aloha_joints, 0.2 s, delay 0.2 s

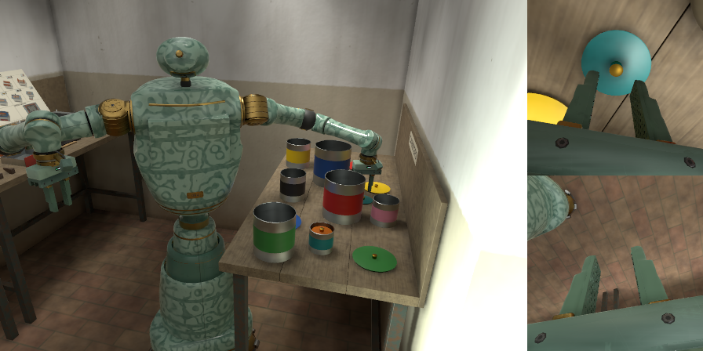R joints 68 75 -45 120 143 -137 43, 383 -375 1066, 1 0 -100, 77 -64 0, 33. L joints 124 126 -119 84 105 -99 -22, 138 703 877, 0 1 -100, -27 -96 -1, 33. Torso joints 338. Base. Camera 1383 -92 1537, -88 25 -39, 27 96 1
[2.161, 2.194, -2.077, 1.475, 1.831, -1.719, -0.376, 0.30, 1.178, 1.317, -0.790, 2.097, 2.500, -2.383, 0.753, 0.30, 0.338, 0.000, 0.000, 0.000]

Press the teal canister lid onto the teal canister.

[2.230, 2.188, -2.193, 1.421, 1.770, -1.627, -0.424, 0.30, 1.180, 1.317, -0.790, 2.097, 2.502, -2.385, 0.754, 0.30, 0.337, 0.000, 0.000, 0.000]
